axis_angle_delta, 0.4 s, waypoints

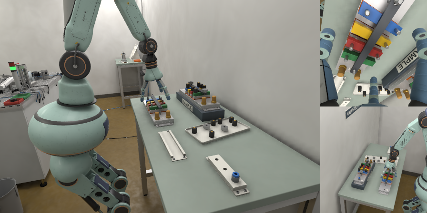R 330 40 96, 13 0 -99, 99 0 13, 142, tips 0 -82 147, 71 41 147, -70 41 147. Base. Camera 125 -886 390, 22 91 -35, 97 -25 -4

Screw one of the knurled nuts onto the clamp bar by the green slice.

position: 0.4 -0.5 1.1; rotation: -0.01 0.32 0.95 0.8; gripper: 12.3; thumb: 0.0 1.2 0.0; index: -1.0 -0.6 0.0; middle: 1.0 -0.6 0.0
base: 0.0 0.0 0.0
